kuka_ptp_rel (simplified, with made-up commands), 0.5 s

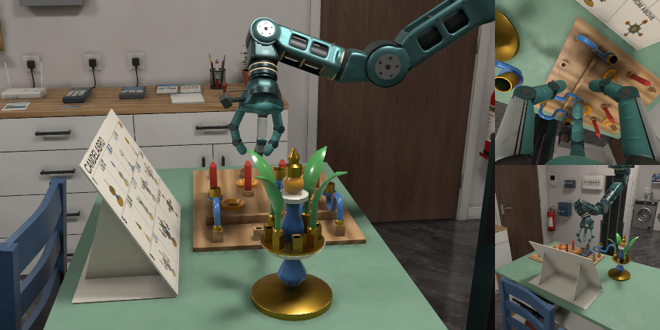R joints 41 48 63 39 -107 92, 540 -314 204, 5 -10 -99, -54 -84 6, 43, tips 0 -30 152, 26 15 152, -26 15 152. Torso joints 833. Base. Camera 1273 588 571, -58 -74 -32, -78 62 -1

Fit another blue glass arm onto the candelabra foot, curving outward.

PTP_REL {A1 -1.22, A2 1.87, A3 -5.17, A4 -1.24, A5 2.80, A6 -1.10}
GRIP(43.4)
SET_base({forward -43.7, left 1.5, turn_left -4.15})
